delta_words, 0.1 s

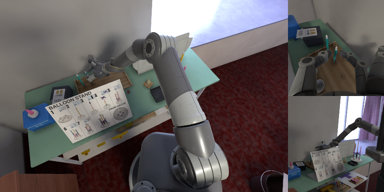R -387 781 618, -82 53 20, 20 -5 98, 23, tips 0 -24 176, 30 124 157, 0 22 178, -30 124 157. Camera 938, 0 87 49, 100 0 0

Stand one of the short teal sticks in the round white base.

R left 10 down 7 away 2 tipaway 0 close 9t500505500i500500500m500495500r500500500
